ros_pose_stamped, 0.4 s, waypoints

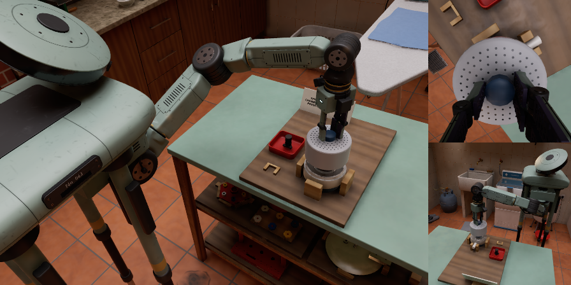R 575 -443 1045, 0 1 -100, 83 -56 0, 34. Camera -187 -663 1696, 58 49 -66, 57 -81 -10
pose: {position: {x: 0.5750, y: -0.4428, z: 1.0446}, orientation: {x: -0.884, y: -0.467, z: -0.003, w: 0.003}}
gripper: {position: 0.0341}

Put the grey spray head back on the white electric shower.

pose: {position: {x: 0.5758, y: -0.4432, z: 1.0064}, orientation: {x: -0.880, y: -0.475, z: 0.001, w: 0.001}}
gripper: {position: 0.0199}
